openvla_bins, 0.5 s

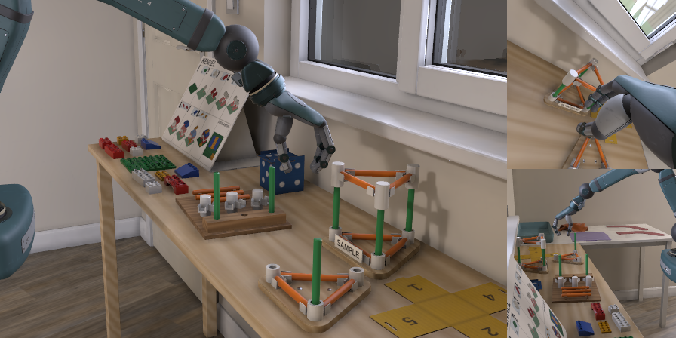R 85 -7 1155, 1 96 27, 100 -3 6, 32, tips 15 23 125, 24 70 125, 7 71 125. Base. Camera 1248, 0 -96 -28

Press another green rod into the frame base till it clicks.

107 116 219 127 86 118 86 128 128 128 128 128 128 128 128 128 128 128 128
